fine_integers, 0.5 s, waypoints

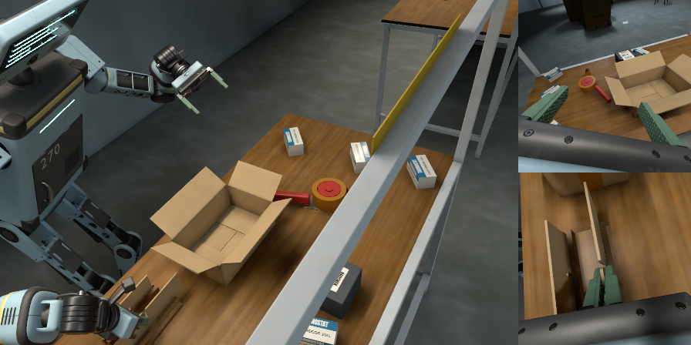R 514 -406 71, 16 48 -86, 95 -32 0, 4. L 542 206 322, 78 -46 -42, -61 -71 -35, 110. Base. Camera 1000 -842 967, -23 73 -65, 97 22 -10
51409,-40562,7070,-22490,-16200,-6113,434,54230,20612,32175,23065,-11625,16528,11000,0,0,0

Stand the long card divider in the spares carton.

51009,-41704,9220,-22493,-16207,-6097,0,54231,20613,32170,23066,-11625,16527,11000,8,21,0
